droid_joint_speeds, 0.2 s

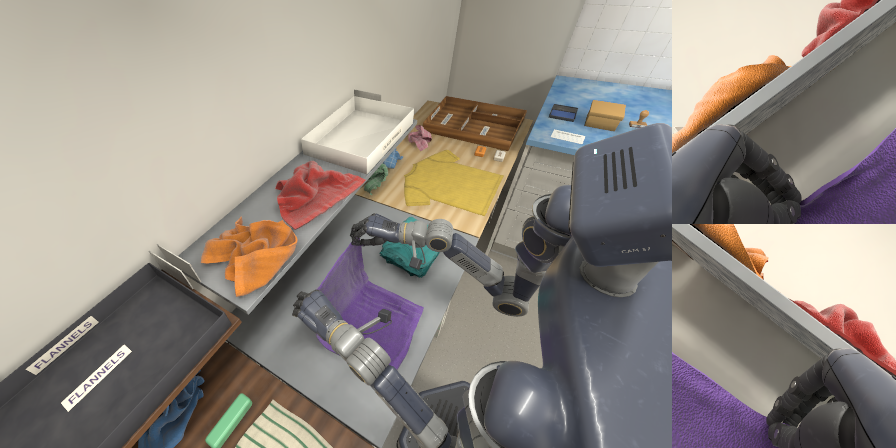R joints 42 9 -51 122 11 -46 -2, 530 -116 243, 67 18 -72, 69 19 69, 0, tips 15 44 123, 21 52 125, 4 55 126, -13 48 122, -27 50 109. L joints 32 7 -37 122 15 -47 -8, 531 125 242, 67 -18 -72, -70 18 -69, 0, tips 15 -42 124, 21 -51 125, 4 -54 126, -13 -47 122, -28 -49 110. Torso joints 595. Base. Camera 181 430 978, 43 -56 -71, -84 -54 -8

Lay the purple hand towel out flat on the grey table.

[-0.09, 0.19, 0.03, -0.46, 0.06, 0.21, 0.10, 1.00, 0.000, 0.000, 0.000, 0.000, 0.000, 0.000, 0.000, 0.000, 0.000, 0.000, 0.000, 0.000, 0.000, 0.000, 0.000, -0.05, 0.18, 0.01, -0.47, 0.06, 0.19, -0.01, 1.00, 0.000, 0.000, 0.000, 0.000, 0.000, 0.000, 0.000, 0.000, 0.000, 0.000, 0.000, 0.000, 0.000, 0.000, 0.000, 0.000, 0.000, 0.000, 0.00]
